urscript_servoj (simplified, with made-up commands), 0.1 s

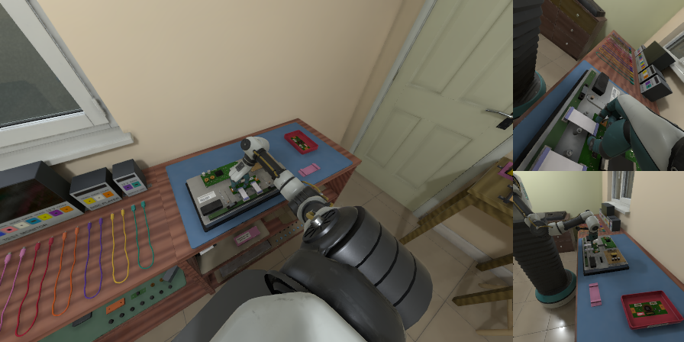R joints 21 36 82 71 -94 -72, 453 -369 78, 0 0 -100, 30 96 0, 17, tips 16 25 124, 16 69 126, 7 44 67, -10 41 59, -22 41 54. Torso joints 409. Base. Head -46 46. Camera 52 -63 713, 48 -50 -72, -72 -70 0
servoj([0.3685, 0.6303, 1.4232, 1.2341, -1.6383, -1.2589])
rq_move(211)
set_thumb([0.016, 0.025, 0.124])
set_index([0.016, 0.069, 0.126])
set_middle([0.007, 0.044, 0.067])
set_ring([-0.010, 0.041, 0.059])
set_little([-0.022, 0.041, 0.054])
set_torso([0.409])
set_base([0.000, 0.000, 0.0000])
set_head([-0.7977, 0.7987])

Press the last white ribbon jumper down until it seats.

servoj([0.3631, 0.6531, 1.4713, 1.2599, -1.6516, -1.2174])
rq_move(210)
set_thumb([0.015, 0.024, 0.124])
set_index([0.016, 0.068, 0.126])
set_middle([0.007, 0.044, 0.073])
set_ring([-0.010, 0.041, 0.063])
set_little([-0.022, 0.041, 0.056])
